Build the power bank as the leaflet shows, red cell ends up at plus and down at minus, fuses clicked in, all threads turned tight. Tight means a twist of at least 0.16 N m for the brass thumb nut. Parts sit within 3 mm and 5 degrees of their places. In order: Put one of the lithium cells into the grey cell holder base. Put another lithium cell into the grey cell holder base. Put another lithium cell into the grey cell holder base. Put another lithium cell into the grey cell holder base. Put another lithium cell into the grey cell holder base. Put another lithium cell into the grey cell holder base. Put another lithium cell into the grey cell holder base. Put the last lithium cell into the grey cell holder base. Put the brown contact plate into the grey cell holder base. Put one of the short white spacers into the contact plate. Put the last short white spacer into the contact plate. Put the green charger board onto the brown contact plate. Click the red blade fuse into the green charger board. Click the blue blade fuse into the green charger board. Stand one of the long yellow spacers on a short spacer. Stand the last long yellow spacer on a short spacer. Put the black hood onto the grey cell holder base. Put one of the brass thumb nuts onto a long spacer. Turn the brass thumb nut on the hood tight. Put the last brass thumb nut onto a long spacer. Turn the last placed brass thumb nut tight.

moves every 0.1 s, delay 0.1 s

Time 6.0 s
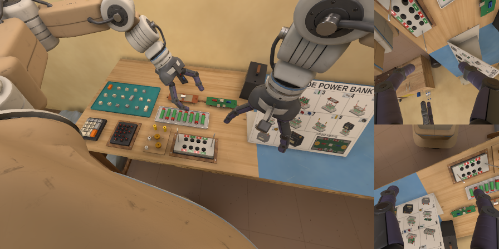C556 R543588302500600500418500557126t500426646i500574647e573511258 L507600342557580478556482581075t500546646i500454647e414541337 E535556

L505492473496499519500e537467511
L497493482500497520500e535465506
L492492490503495519500e530466502
L489491495505493518500e528465498
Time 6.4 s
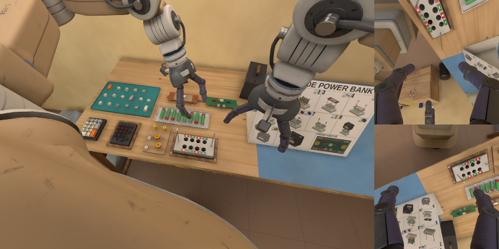C556 R543588302500600500418500557126t500426646i500574647e573511259 L508597333534591476555501583075t500546646i500454647e429528342 E535556

L487491500507492517500e526465495
L485491504508492516500e522470494
L485490506508492514500e518473493
L486489507507492511500e515476492
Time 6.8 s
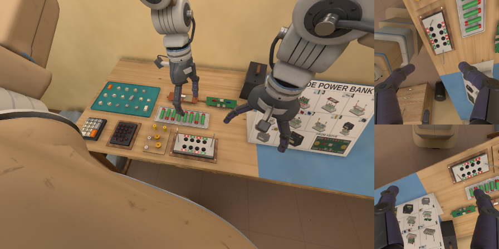C556 R543588302500600500418500557126t500426646i500574647e573511259 L501594334513598489545504589075t500546646i500454647e439514341 E535556

L488490506507493509500e512480492
L490491505506494507500e510485493
L492493503504496505500e507489495
L495495501503498503500
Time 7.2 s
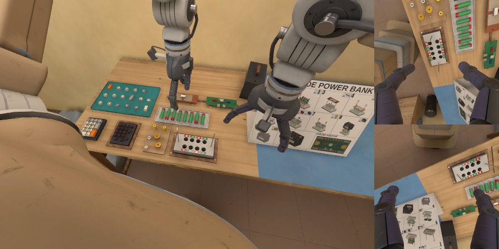C556 R543588302500600500418500557126t500426646i500574647e573511259 L496591338502600498535501594075t500546646i500454647e443505337 E535556

hold
L500498499
hold
hold
hold
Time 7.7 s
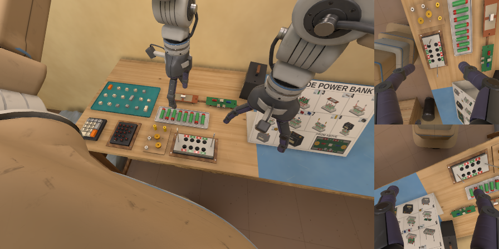C556 R543588302500600500418500557126t500426646i500574647e573511259 L495590339500600500534500594075t500546646i500454647e444503336 E535556

B501505502
B504516507
B508529514
B512541519
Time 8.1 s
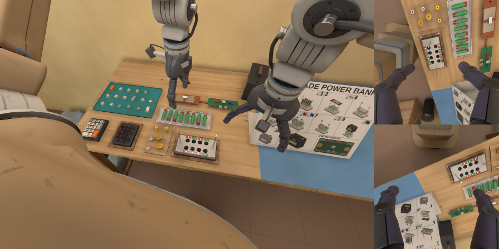C555 R543588302499600500418500557126t500426646i500574647e573511259 L495590339500600501534500594075t500546646i500454647e444504337 E535556

B514551523
B515558526
L499498498500500500500 B516562529
L499498497 B516561529
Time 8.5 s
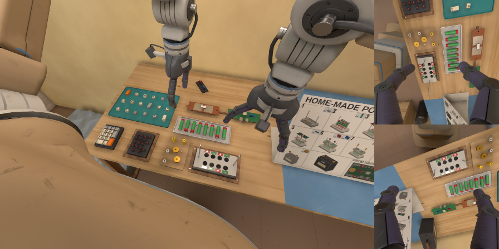C556 R543588302500600500418500557126t500426646i500574647e575511255 L495591339500600500534500594075t500546646i500454647e446504334 E535556

B516558527
B514551523
B511542519
B508530514
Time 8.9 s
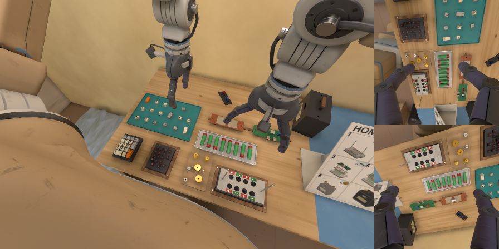C556 R544588301500600499418500557126t500426646i500574647e576511255 L496591338500600500534500594075t500546646i500454647e447503334 E535556

L502498496 B505517508
hold
hold
hold
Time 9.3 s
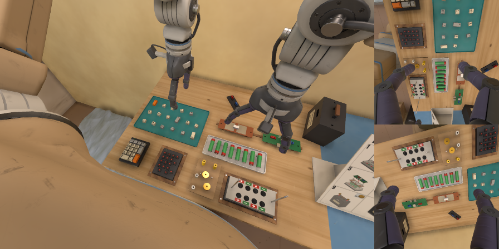C556 R544588301500600500418500557126t500426646i500574647e575511258 L496590338500600500534500594075t500546646i500454647e445503336 E535556

hold
hold
hold
hold
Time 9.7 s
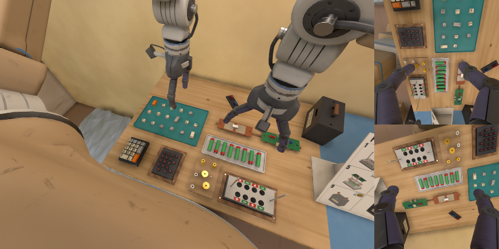C556 R543588302500600500418500557126t500426646i500574647e573511259 L495591339500600500534500594075t500546646i500454647e444504337 E535556

hold
hold
hold
hold
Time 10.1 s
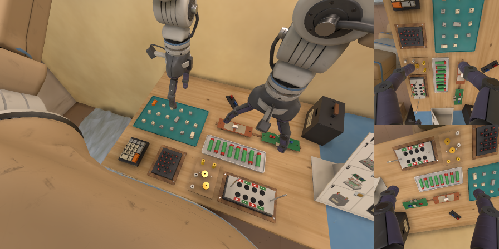C556 R543588302500600500418500557126t500426646i500574647e573511259 L495590338500600500534500594075t500546646i500454647e444503337 E535556

R500502498e499504501 L500502498e501510503
R501509498e499511501 L500508498e501522506
R501516498e499518501 L500516498e500531507
R501521498e499522501 L501521499e501535507
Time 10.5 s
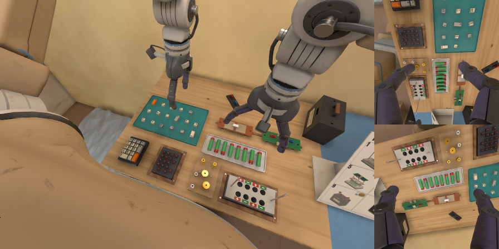C556 R543589302500600500418500557126t500426646i500574647e573510259 L495591338500600500534500594075t500546646i500454647e444505338 E535556

R500525498e500525502 L500526499e502538507
R500523498e500523501 L500523498e502533505
R500519498e499521501 L500518498e501527503
R500518497e499520501 L500517498e501523502
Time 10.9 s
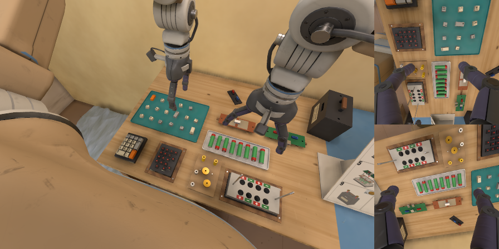C556 R543590301500600500418500557126t500426646i500574647e573511259 L495592338500600500534500594075t500546646i500454647e444511340 E535556

R500518497e499520501 L500518498e502521501
R501519498e499520501 L500519498e502521501
R501518499e499520501 L500518498e501521501
R500518498e499521501 L500518498e501520501
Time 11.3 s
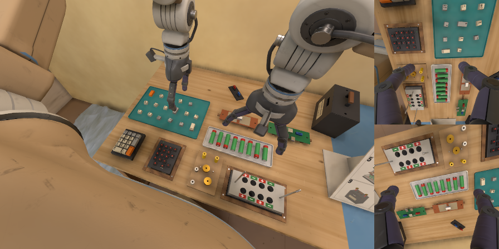C556 R543590301500600500418500557126t500426646i500574647e573511259 L495593338500600500534500594075t500546646i500454647e443512340 E535556

R500518498e499520501 L500517499e501520500
R500519498e499521501 L500519498e501521501
R500518498e499521501 L500518498e501521501
R500518498e499521501 L500517498e501521501
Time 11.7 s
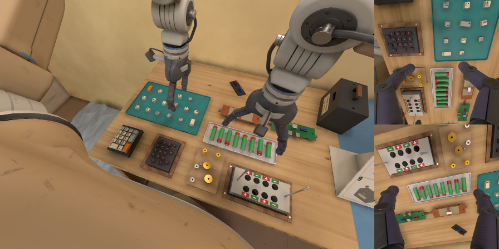C556 R542590301500600500418500557126t500426646i500574647e573511259 L494592337500600500534500594075t500546646i500454647e443512340 E535556

R500513498e499517500 L501513499e501518500
R500508498e499512500 L500508498e501511499
L500501498e501505500
Le501501500
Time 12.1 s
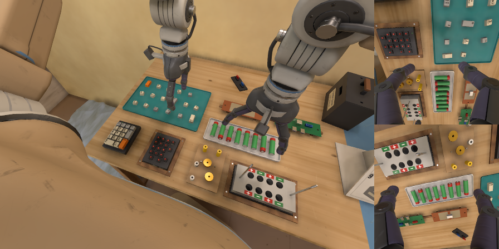C556 R542588300500600500418500557126t500426646i500574647e573511258 L494590337500600500534500594075t500546646i500454647e443511339 E535556

hold
hold
R501499498
R503495497501497501500t500512500i500488500 L504500497500500499500
R507487496503490503500e516487491 L510501495499500498500e507497499
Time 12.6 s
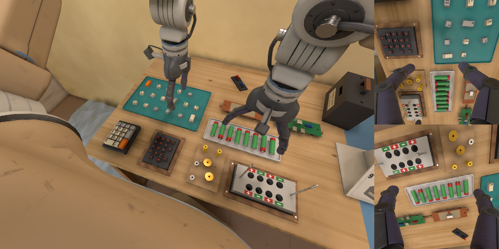C556 R542588300500600500418500557126t500426646i500574647e573511258 L494590337500600500534500594075t500546646i500454647e443511339 E535556

R514484494507479507500t500510499i500490499e533478481 L523504492499500496500e513493497
R522488491511467510500t500507499i500490499e552481471 L537508487498500493500e521493497
R528492489515459512500t500506500i500489500e563493465 L549512483497500491500e526502499
R529494489519456511500t500506500i500488500e564504461 L555514482496500489500e529511501
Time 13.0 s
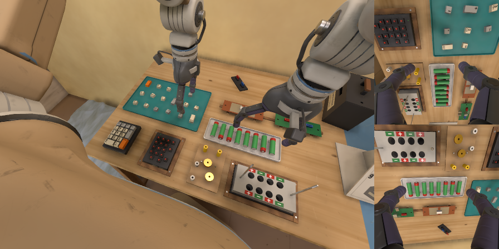C556 R548583299490599508405488530102t500440646i500559647e587504250 L504593334506600498534500594075t500546646i500454647e448509338 E535556

R530495489523455509500t500506500i500488500 L558516481496500488500
R529494489525457507500t500507500i500488500 L558515481496500487500
R529495489528458505500t500508500i500488500 L559515480496500487500
R528495489529461503500t500508500i500488500 L559515480496500487500
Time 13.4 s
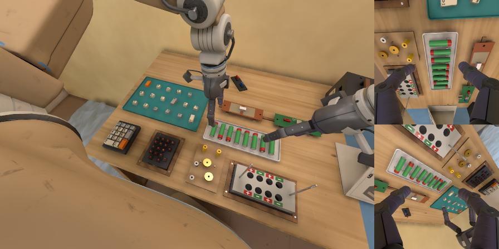C556 R559581295466591524410477462079t500448646i500544647e612507232 L527600327521597492534500594075t500546646i500454647e461515339 E535556

R525496491527467502500t500508500i500489500 L560516480496500487500
R517497494520477501500t500508500i500495500 L559515481496499487500
R509498497512487500500t500509500i500496500 L557516482496499487500e531525489
Rt500512500e502501495 L554518483496500487500
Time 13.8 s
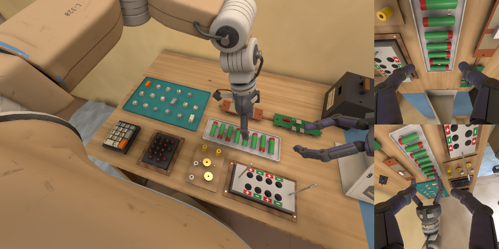C555 R568579292449578536439496421057t500458646i500532647e624516215 L552606319537592486534500594075t500546646i500454647e474525337 E535556

Rt500508499i500485497 L545521485497500489500
Rt500503500i500499500 L532526489498500492500
Rt500510498i500488497 L519527493498500495500
Rt500501500i500506501 L508520497499499497500
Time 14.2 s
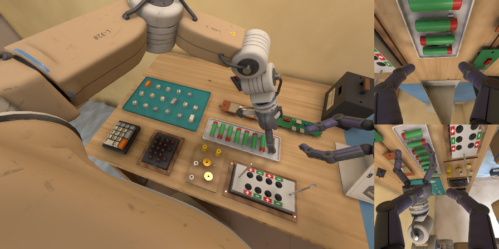C556 R569579292447576537443500418038t500469646i500524645e625516214 L572616313549585482534500594075t500546646i500454647e486536331 E535556

L501512499
Rt500496501
hold
hold
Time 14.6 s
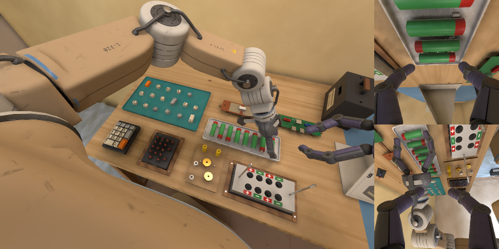C556 R569579292447576537443500418041t500470646i500528646e625516214 L575622312551584482534500594075t500546646i500454647e487541329 E535556

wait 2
R498498499
R497498499 L498499501
R497497499 L497499502
hold
